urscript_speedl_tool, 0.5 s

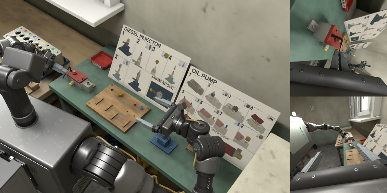R 6 896 747, -82 7 57, 57 -3 82, 110. L -425 1091 1171, 85 47 -23, 46 -88 -10, 4. Camera 1191, -1 74 67, 100 1 0

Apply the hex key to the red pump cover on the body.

speedl(in_tool([0.000, 0.000, -0.001, 0.00, 0.00, 0.00]), a=5) # right
rq_move(0) # right
speedl(in_tool([0.004, -0.009, -0.013, 0.01, -0.33, 0.17]), a=5) # left
rq_move(255) # left
